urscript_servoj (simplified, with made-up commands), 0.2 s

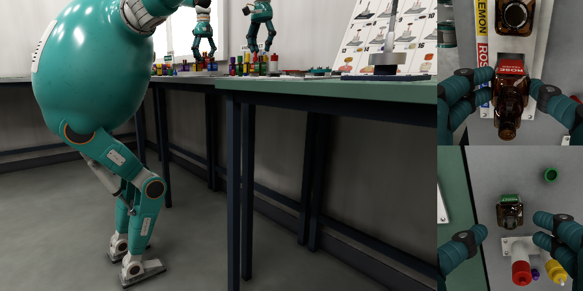R joints 142 100 -103 110 110 -91 -53, 453 -365 964, 0 0 -100, 1 100 0, 45, tips 0 -31 145, 12 30 147, -12 31 147. L joints 146 36 -94 101 -62 75 90, 400 -64 941, 0 -1 -100, 100 0 0, 31, tips 0 24 145, 12 -23 146, -12 -23 146. Torso joints 371. Base. Camera -270 -1100 883, 56 78 -28, 81 -58 -2
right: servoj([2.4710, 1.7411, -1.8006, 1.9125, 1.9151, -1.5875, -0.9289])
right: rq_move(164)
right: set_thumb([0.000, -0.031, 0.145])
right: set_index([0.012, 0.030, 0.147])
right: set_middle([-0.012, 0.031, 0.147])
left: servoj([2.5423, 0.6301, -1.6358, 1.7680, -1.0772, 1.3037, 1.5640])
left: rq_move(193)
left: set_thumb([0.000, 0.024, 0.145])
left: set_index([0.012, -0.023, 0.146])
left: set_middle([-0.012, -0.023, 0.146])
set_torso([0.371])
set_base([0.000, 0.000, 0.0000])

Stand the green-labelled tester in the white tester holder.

right: servoj([2.4539, 1.7393, -1.8055, 1.9186, 1.9056, -1.5661, -0.9275])
right: set_thumb([0.000, -0.032, 0.145])
right: set_middle([-0.012, 0.030, 0.147])
left: servoj([2.5385, 0.6325, -1.6384, 1.7710, -1.0816, 1.3004, 1.5629])
left: rq_move(223)
left: set_thumb([0.000, 0.009, 0.141])
left: set_index([0.012, -0.011, 0.143])
left: set_middle([-0.012, -0.010, 0.142])
set_base([0.000, 0.000, 0.0001])
